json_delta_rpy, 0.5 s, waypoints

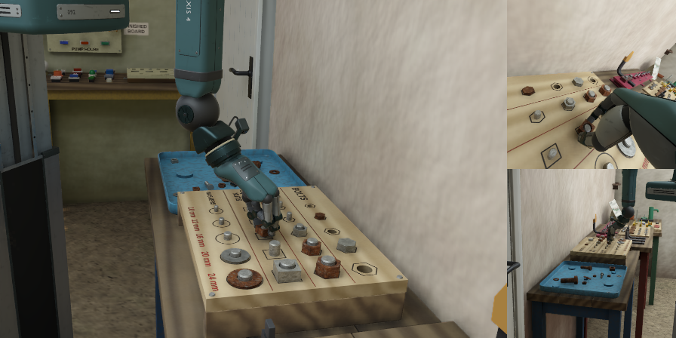R 554 -33 96, 11 24 -96, 89 -45 -2, 11, tips 16 28 125, 15 64 125, 7 44 67. Base. Camera 817 -826 486, -32 89 -32, 93 36 5

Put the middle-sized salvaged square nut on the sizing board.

{"arm": {"position": {"x": -1.1, "y": -1.2, "z": -5.0}, "rotation": {"roll": 9.4, "pitch": -5.2, "yaw": -12.3}, "grip": 0.00, "thumb": {"thumb_x": -0.1, "thumb_y": 4.9, "thumb_z": -0.9}, "index": {"index_x": 0.3, "index_y": -4.5, "index_z": -1.0}, "middle": {"middle_x": -0.1, "middle_y": -0.1, "middle_z": -0.1}}, "base": {"forward": -0.3, "left": 0.0, "turn_left": 0.0}}
